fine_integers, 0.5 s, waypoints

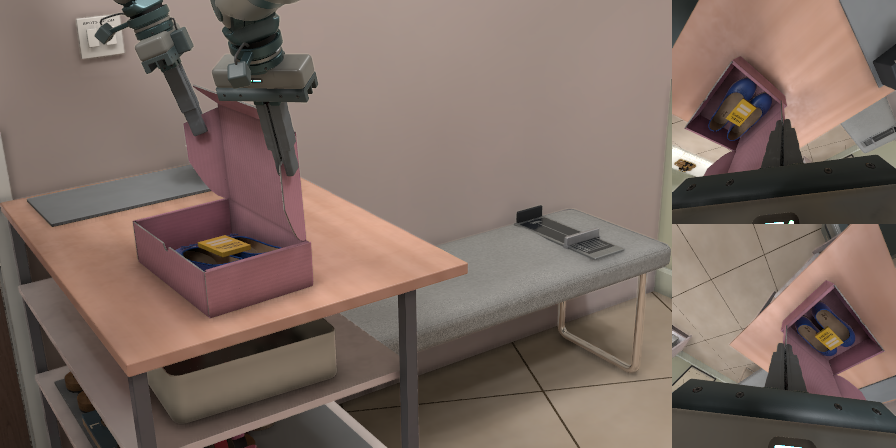R 627 22 950, 24 21 -95, -70 72 -2, 2. L 586 310 949, 29 -13 -95, 47 88 2, 2. Base. Camera 178 -1142 1331, 38 85 -36, 90 -42 -5
62713,2211,94979,-10669,26217,1445,156,58615,31004,94917,6949,27310,-847,156,0,0,0

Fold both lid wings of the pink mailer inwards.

61920,3563,94956,-4852,27738,692,18,58166,29504,94875,1001,28120,-114,0,-5,0,0
